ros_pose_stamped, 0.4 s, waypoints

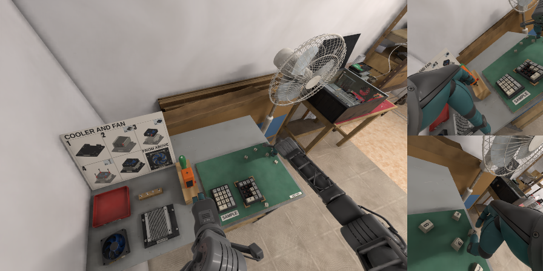R 592 -502 19, 1 -1 -100, 74 -67 1, 9, tips 18 30 106, 17 65 108, 7 43 74, -10 40 66. L 314 -52 248, 0 0 -100, -100 0 0, 96, tips 15 12 123, 21 -106 124, 4 -106 125, -13 -107 122. Base. Camera 231 -17 799, 57 -14 -81, -23 -97 0
right_pose: {position: {x: 0.5917, y: -0.5022, z: 0.0185}, orientation: {x: 0.915, y: 0.404, z: 0.001, w: 0.004}}
right_gripper: {position: 0.0093}
right_thumb: {thumb_x: 0.0180, thumb_y: 0.0297, thumb_z: 0.1064}
right_index: {index_x: 0.0175, index_y: 0.0646, index_z: 0.1078}
right_middle: {middle_x: 0.0067, middle_y: 0.0434, middle_z: 0.0742}
right_ring: {ring_x: -0.0097, ring_y: 0.0401, ring_z: 0.0660}
left_pose: {position: {x: 0.3137, y: -0.0525, z: 0.2477}, orientation: {x: 0.707, y: -0.707, z: 0.000, w: 0.000}}
left_gripper: {position: 0.0960}
left_thumb: {thumb_x: 0.0150, thumb_y: 0.0120, thumb_z: 0.1231}
left_index: {index_x: 0.0211, index_y: -0.1056, index_z: 0.1242}
left_middle: {middle_x: 0.0040, middle_y: -0.1062, middle_z: 0.1253}
left_ring: {ring_x: -0.0126, ring_y: -0.1069, ring_z: 0.1215}
base: {forward: 0.0000, left: 0.0000, turn_left: 0.000}

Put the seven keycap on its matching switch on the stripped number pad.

right_pose: {position: {x: 0.5917, y: -0.5022, z: 0.0105}, orientation: {x: 0.915, y: 0.404, z: 0.002, w: 0.004}}
right_gripper: {position: 0.0099}
right_thumb: {thumb_x: 0.0180, thumb_y: 0.0305, thumb_z: 0.1065}
right_index: {index_x: 0.0170, index_y: 0.0656, index_z: 0.1085}
right_middle: {middle_x: 0.0066, middle_y: 0.0434, middle_z: 0.0744}
right_ring: {ring_x: -0.0097, ring_y: 0.0401, ring_z: 0.0656}
base: {forward: -0.0003, left: 0.0000, turn_left: 0.000}
